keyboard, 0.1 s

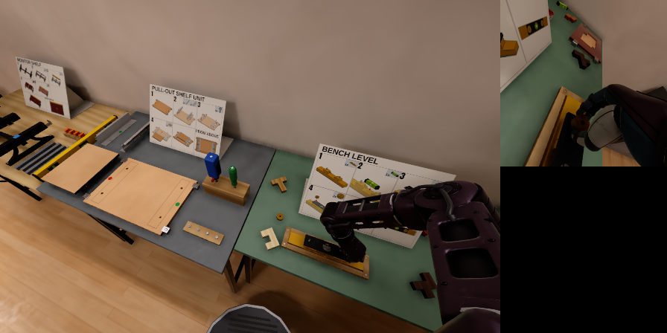R 324 701 211, 0 100 0, 82 0 -57, 20, tips 12 24 104, 20 56 105, 5 57 105, -9 36 47, -18 35 43. Base. Camera 1586, 0 77 64, 100 0 0

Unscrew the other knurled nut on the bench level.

> q2 x14 thumb -1 -9 4 index 1 5 2 middle 0 5 2
